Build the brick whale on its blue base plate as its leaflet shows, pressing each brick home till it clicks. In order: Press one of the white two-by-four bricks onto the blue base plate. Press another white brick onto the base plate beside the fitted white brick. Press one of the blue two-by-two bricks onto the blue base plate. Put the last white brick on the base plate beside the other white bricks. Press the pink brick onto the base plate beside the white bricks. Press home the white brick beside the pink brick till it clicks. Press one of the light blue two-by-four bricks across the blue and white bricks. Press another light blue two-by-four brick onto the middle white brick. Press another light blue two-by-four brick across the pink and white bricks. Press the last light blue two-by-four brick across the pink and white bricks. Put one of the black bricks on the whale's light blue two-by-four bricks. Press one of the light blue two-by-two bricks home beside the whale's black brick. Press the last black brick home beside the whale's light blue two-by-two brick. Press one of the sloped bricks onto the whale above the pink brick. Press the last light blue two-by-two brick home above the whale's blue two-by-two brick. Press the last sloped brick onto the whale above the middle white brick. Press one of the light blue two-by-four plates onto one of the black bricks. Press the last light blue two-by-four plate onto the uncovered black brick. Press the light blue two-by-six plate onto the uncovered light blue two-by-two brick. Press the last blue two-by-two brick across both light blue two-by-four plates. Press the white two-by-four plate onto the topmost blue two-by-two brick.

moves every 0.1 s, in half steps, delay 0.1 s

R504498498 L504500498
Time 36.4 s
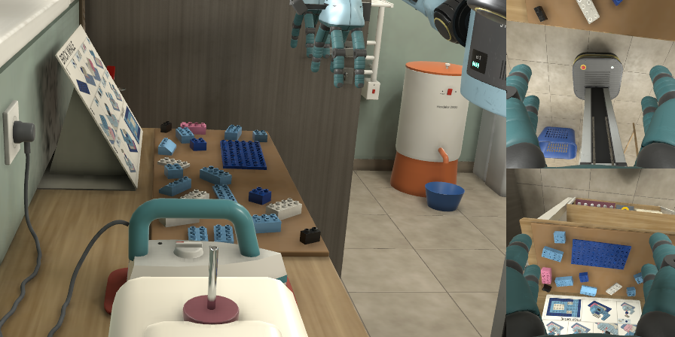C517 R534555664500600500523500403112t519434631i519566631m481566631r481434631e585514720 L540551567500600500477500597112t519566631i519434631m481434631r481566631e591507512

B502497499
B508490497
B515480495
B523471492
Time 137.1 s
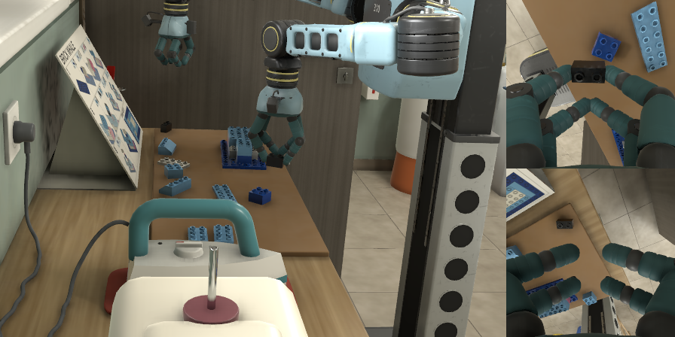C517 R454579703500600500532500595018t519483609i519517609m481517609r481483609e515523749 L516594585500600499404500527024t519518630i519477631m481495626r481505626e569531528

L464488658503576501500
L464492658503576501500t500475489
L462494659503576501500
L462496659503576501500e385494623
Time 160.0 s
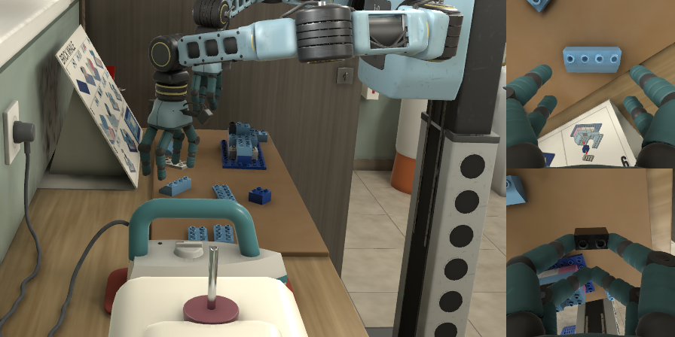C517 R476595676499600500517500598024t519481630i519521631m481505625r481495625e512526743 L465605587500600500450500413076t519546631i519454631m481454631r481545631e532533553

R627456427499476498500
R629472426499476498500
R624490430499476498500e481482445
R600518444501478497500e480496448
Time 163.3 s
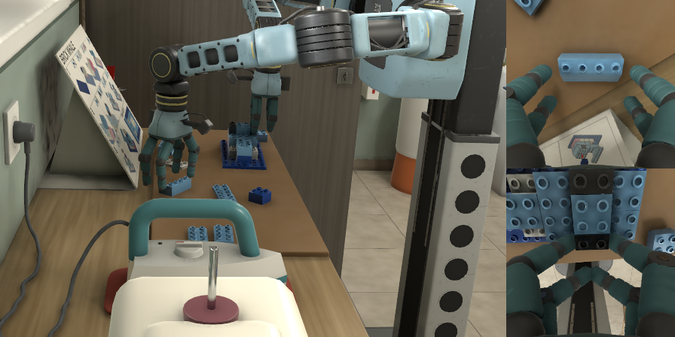C517 R510601656497600504493496600024t519481630i519522631m481505626r481495626e506526727 L465610586500600500450500413076t519546631i519454631m481454631r481545631e532535553

R501502502
R501500502
L501498502
hold
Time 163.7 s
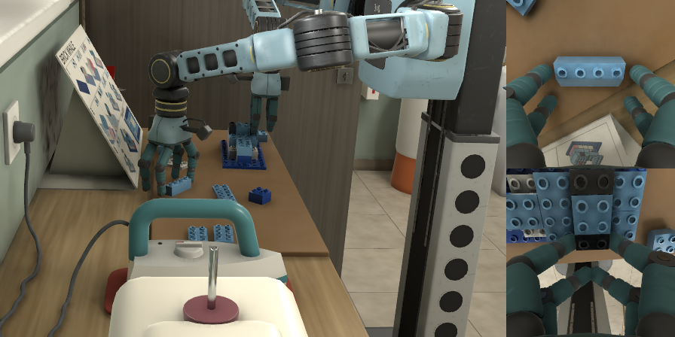C517 R510601656498600505493495600024t518481630i519522631m481505626r481495626e506526727 L465613586500600500450500413076t519546631i519454631m481454631r481545631e532536554

hold
R501500502t500514495i500477491m500488493r500512493 Lt500489500i500512500m500512500r500488500
Rt499500500i500501500m500499500r500499500
R501498502t500498500i500502500m500502500r500498500 Lt500489500i500512500m500512500r500488500
R501492502t500496500i500504500m500504500r500496500 Lt500497500i500503500m500512500r500488500
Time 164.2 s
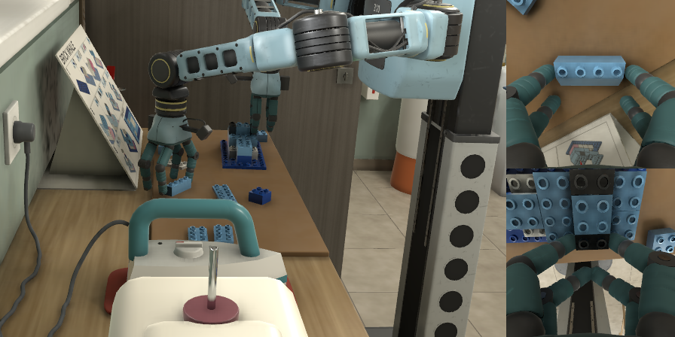C517 R510601656498600505493495600026t518481630i519523631m481506626r481494626e505526727 L465612586499600500450500413062t519539632i519461631m481461631r481539631e532536554

R502468504495500498500t500490500i500509499m500515502r500485502 Lt500501500i500499500m500512500r500488500
R502438508490500498500t500488501m500518504r500482504 Lt500495499i500509499m500507499r500493499
R497412537492498497500t500493501i500504500m500517504r500483504 Lt500483497i500527495m500520494r500480494
R493400570495496498500t500499501m500512503r500488503 L504494503t500472493i500542487m500531486r500469486
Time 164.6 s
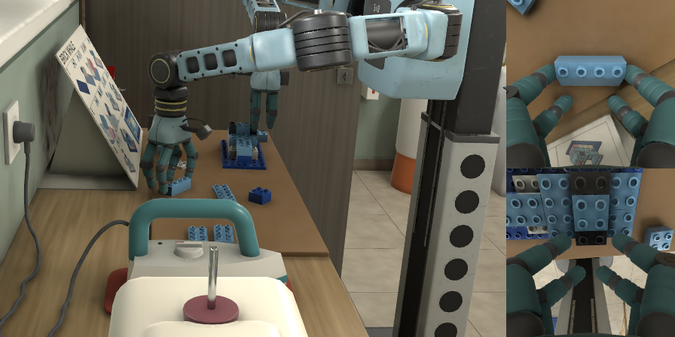C517 R510597656499600502493497600042t518472630i519530631m481517628r481483628e506524729 L465612586500600500450500413061t519538631i519461631m481473631r481526631e532536554

R488402605499494498500m500507501 L506476508500504500500t500470491i500544484m500532484r500468484
R485412628499494498500t500501500i500499500m500505501r500496501e575478626 L509452520500510500500t500467490i500548481m500525487r500475487
R485424642502494499500r500497500e589490628 L522436552500520500500m500514492r500486492
R485434646502494499500r500498500e600506623 L536430585500530500500m500514493r500486493
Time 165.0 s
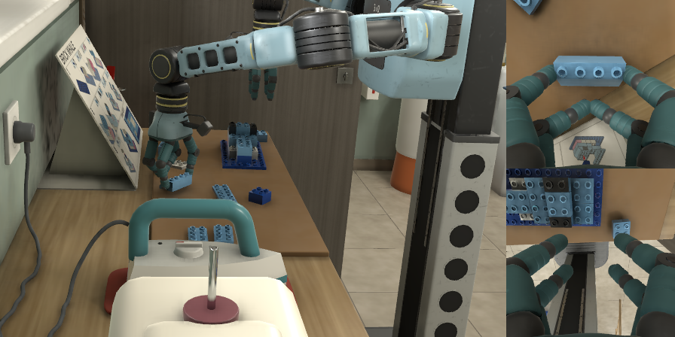C517 R508581670499600499490500599044t518470631i519531631m481528631r481472631e515519747 L465609587499600500448500414057t519535630i519463631m481495623r481505623e532534553

R485442651502494499500e609516610 L546434611499538498500
R483448652502494499500 L552438624499542498500
R483456656504492498500 L554446629499544498500e477468540
R483466652 L556452633500544500500
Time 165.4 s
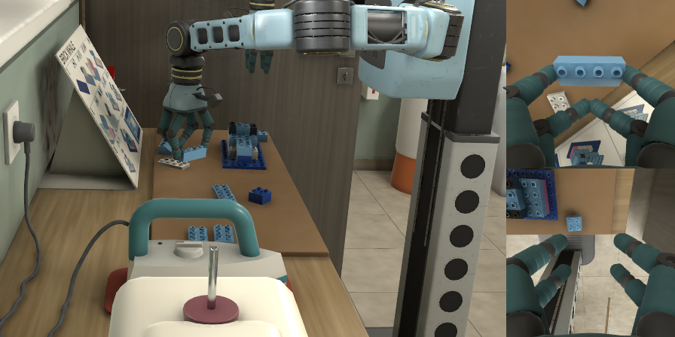C517 R505571695499600499487501599044t518470631i519530631m481530631r481470631e533521767 L472598603499600500433500426056t519535630i519463631m481494624r481505624e531529555

R486490630504494498500 L556456633500544500500
R491510602 L557462635502544499500
R496516562 L555466635502544499500
R498510529 L557472635501544497500
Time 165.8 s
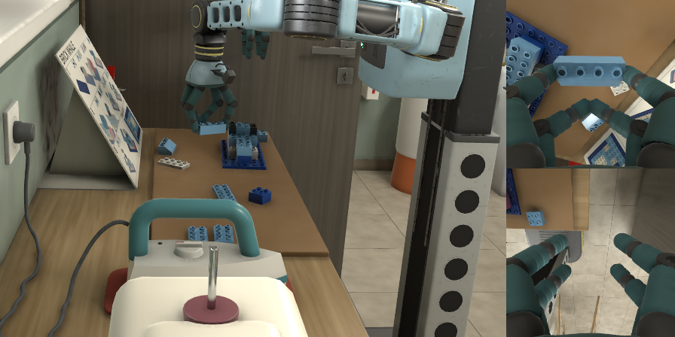C517 R503568717500600499483501599044t518470631i519530631m481530631r481470631e550528776 L480591625499600500417499445056t519535630i519463631m481494624r481505624e526524564

L557476635502542499500
L558484636502542499500
L558496636502542499500
L557512630500542500500
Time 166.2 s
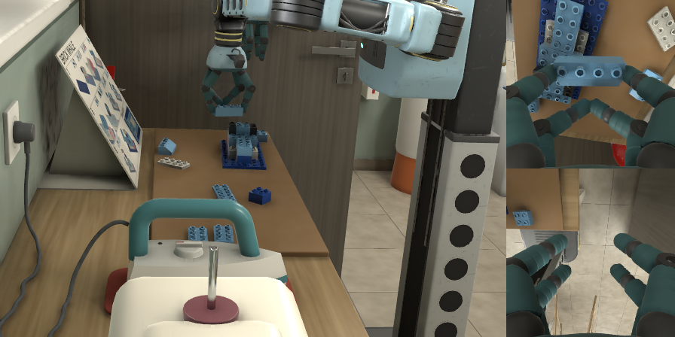C517 R502569721500600500483500599044t518470631i519530631m481530631r481470631e552529777 L489587648500600500406500467056t519535630i519463631m481494624r481505624e521523578

L545532605500538500500
L531544571503530501500
L518538538503518501500
hold
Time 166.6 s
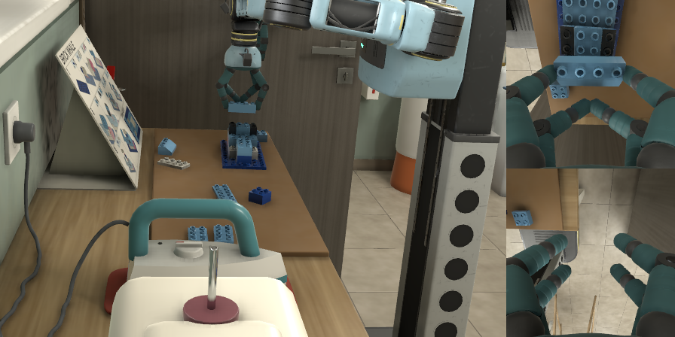C517 R502569721500600500483500599044t518470631i519530631m481530631r481470631e552529777 L497591666500600499401500489056t519535630i519463631m481494624r481505624e519525594

hold
hold
hold
hold
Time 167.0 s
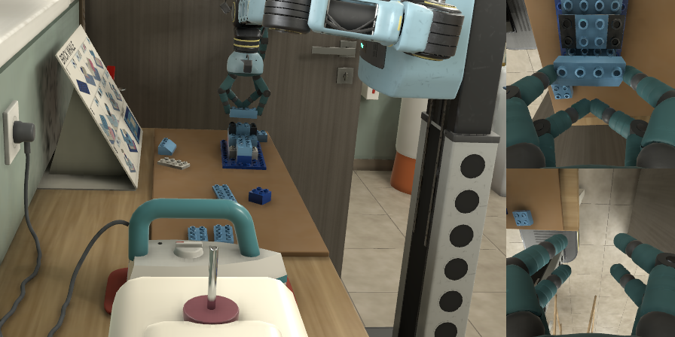C517 R502569721500600500483500599044t518470631i519530631m481530631r481470631e552529777 L498593669500600500400500492056t519535630i519463631m481494624r481505624e519527595

hold
L502500495
hold
R503498496 L502500495
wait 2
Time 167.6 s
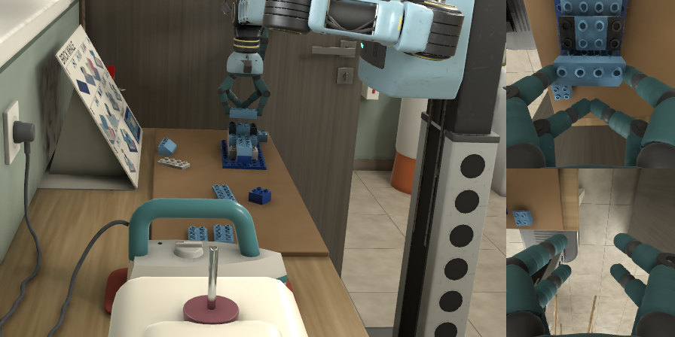C517 R502569721500600500483500599044t518470631i519530631m481530631r481470631e552529777 L498594668500600500400500492056t519535630i519463631m481494624r481505624e519527595

hold
L502506499500502500500
L501514497
L501522497
L501524497
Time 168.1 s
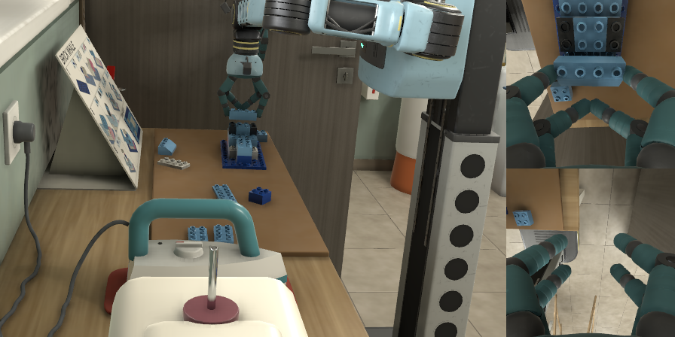C517 R502569721500600500483500599044t518470631i519530631m481530631r481470631e552529777 L498595668500600500400500493056t519535630i519463631m481494624r481505624e519527595

L503522496
L503518496
L503514496
L503510496
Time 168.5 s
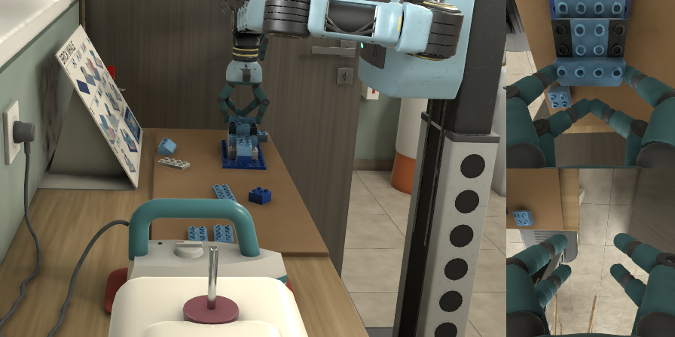C517 R502569721500600500483500599044t518470631i519530631m481530631r481470631e552529777 L498599668500600500400500493056t519535630i519463631m481494624r481505624e518529595

L501508497
L502508499
hold
hold
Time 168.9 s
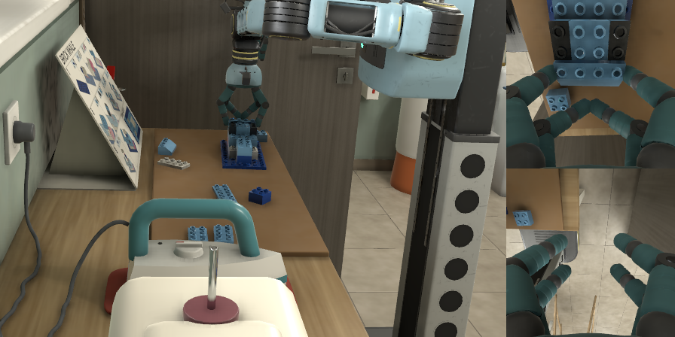C517 R502569721500600500483500599044t518470631i519530631m481530631r481470631e552529777 L498600668500600500400500493056t519535630i519463631m481494624r481505624e518530595

hold
L502510499
L502520499
L504526498
L504530498
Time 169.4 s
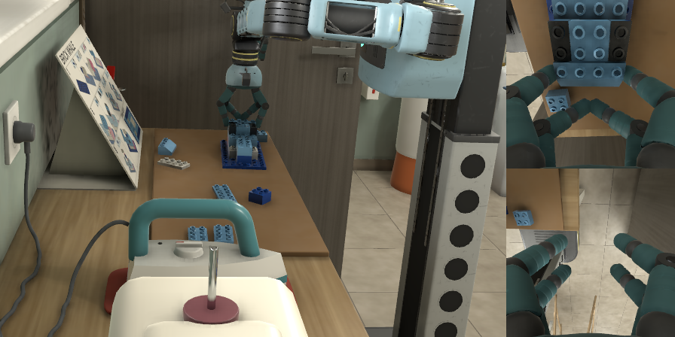C517 R502569721500600500483500599044t518470631i519530631m481530631r481470631e552529777 L498601668500600500400500493056t519535630i519463631m481494624r481505624e518530595

L502528499
hold
L501512497
L501500497
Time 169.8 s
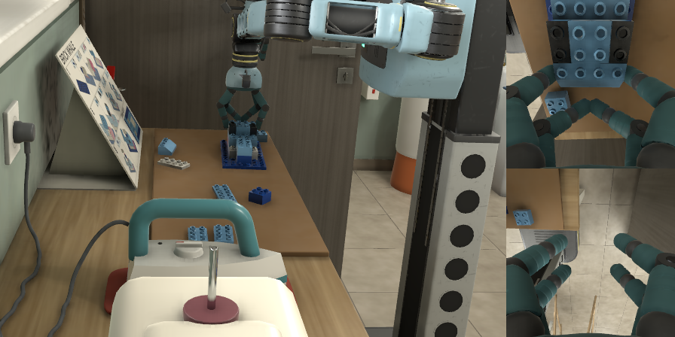C517 R503569721500600500483500599044t518470631i519530631m481530631r481470631e552529777 L498602668500600499400500493056t519535630i519463631m481494624r481505624e518531596

L501498497
hold
hold
hold
